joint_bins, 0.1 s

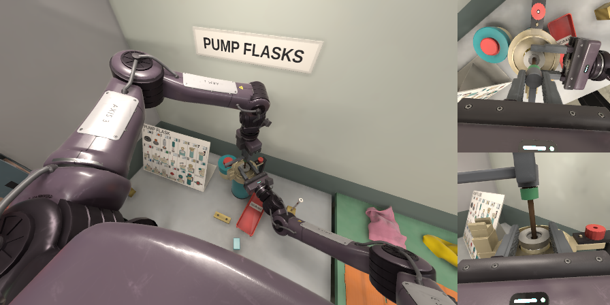R joints 45 18 -108 70 44 5 -119, 528 124 243, 61 79 2, 79 -61 0, 47. L joints 102 25 -114 86 -71 12 -67, 529 127 325, 0 0 -100, -61 -79 0, 25. Torso joints 879. Camera 124 31 845, 58 26 -77, 40 -92 0

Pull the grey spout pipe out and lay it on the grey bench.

129 129 128 131 128 126 127 133 128 128 128 129 128 128 129 40 128
